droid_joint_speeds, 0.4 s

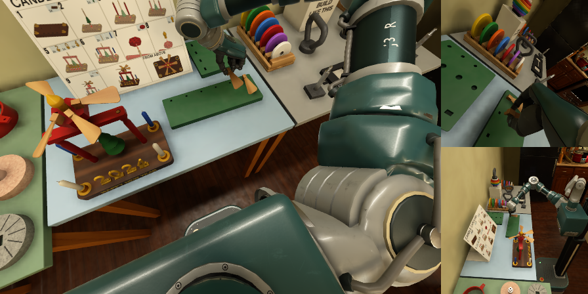R joints 112 38 -125 100 83 -98 145, 531 -243 905, -2 0 -100, 2 -100 0, 2, tips 15 34 123, 16 58 124, 7 44 66, -10 41 59, -21 41 54. Torso joints 626. Base. Camera 110 -28 1325, 38 -16 -91, -40 -92 0

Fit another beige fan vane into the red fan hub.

[0.47, -0.12, 0.27, 0.47, 0.00, 0.03, -0.79, 1.00, 0.002, 0.001, 0.002, 0.000, 0.000, 0.000, 0.000, 0.000, 0.000, 0.000, 0.000, 0.000, 0.000, 0.000, 0.000, 0.003, 0.000, 0.000, 0.000]
